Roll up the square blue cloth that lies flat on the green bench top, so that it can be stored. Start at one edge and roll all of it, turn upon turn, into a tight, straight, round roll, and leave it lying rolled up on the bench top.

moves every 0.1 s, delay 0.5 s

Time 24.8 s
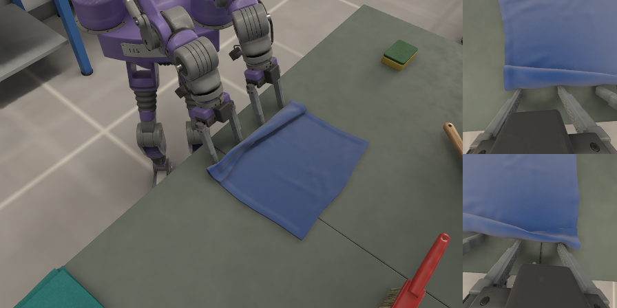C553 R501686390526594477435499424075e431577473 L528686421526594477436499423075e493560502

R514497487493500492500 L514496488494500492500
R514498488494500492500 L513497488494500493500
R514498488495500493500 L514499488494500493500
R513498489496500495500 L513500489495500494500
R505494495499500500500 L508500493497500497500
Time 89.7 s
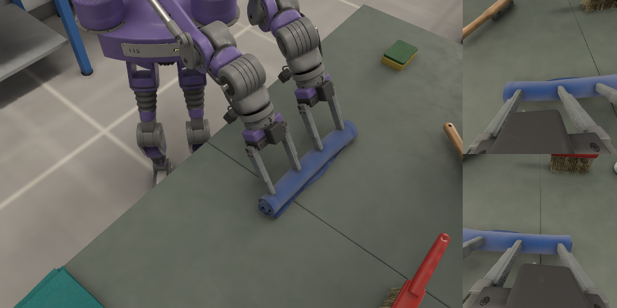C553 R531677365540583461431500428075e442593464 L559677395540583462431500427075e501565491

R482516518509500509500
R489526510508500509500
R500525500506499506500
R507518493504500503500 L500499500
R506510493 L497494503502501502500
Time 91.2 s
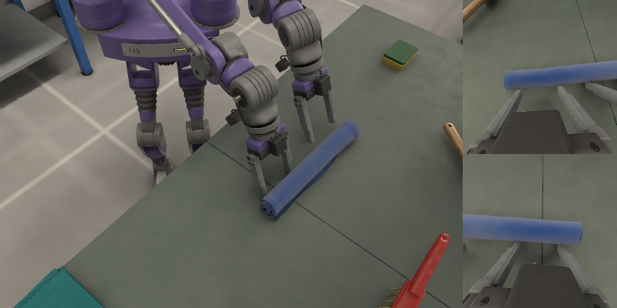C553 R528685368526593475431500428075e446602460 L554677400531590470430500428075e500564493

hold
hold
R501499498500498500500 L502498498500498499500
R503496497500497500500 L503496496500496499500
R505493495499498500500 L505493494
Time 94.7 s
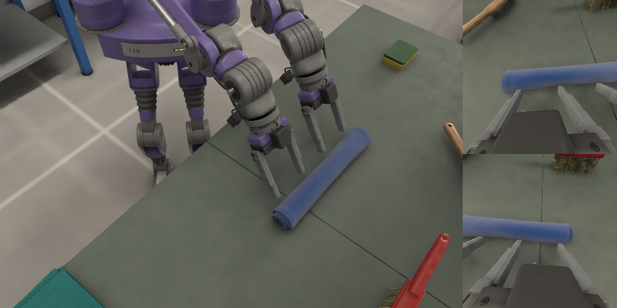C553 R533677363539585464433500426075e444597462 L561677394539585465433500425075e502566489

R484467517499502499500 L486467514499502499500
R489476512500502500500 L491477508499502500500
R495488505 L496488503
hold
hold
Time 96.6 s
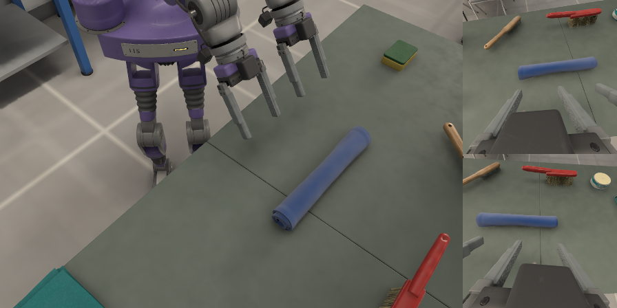C553 R517648379540582460430500429075e427570480 L546648408541582459430499429075e487556521

done
